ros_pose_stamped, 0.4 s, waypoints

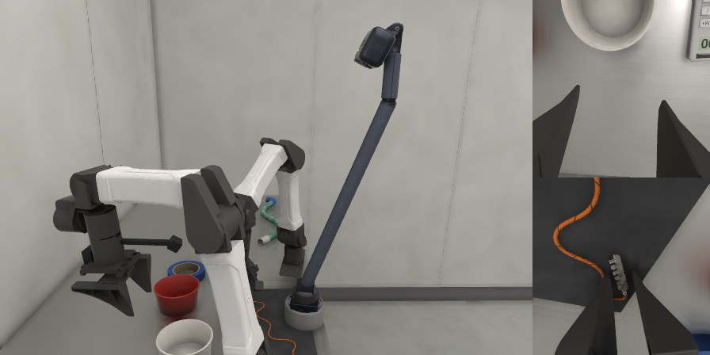R 172 -40 15, 13 -14 -98, 72 69 0, 21. L 318 232 168, -7 -5 -100, -3 100 -5, 75. Camera -43 838 601, 16 -95 -26, -98 -17 1
right_pose: {position: {x: 0.1718, y: -0.0402, z: 0.0153}, orientation: {x: 0.390, y: 0.915, z: -0.039, w: 0.090}}
right_gripper: {position: 0.0215}
left_pose: {position: {x: 0.3182, y: 0.2318, z: 0.1681}, orientation: {x: 0.014, y: -0.999, z: 0.026, w: 0.035}}
left_gripper: {position: 0.0750}

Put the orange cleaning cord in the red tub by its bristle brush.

right_pose: {position: {x: 0.1721, y: -0.0410, z: 0.0150}, orientation: {x: 0.391, y: 0.915, z: -0.039, w: 0.091}}
right_gripper: {position: 0.0000}
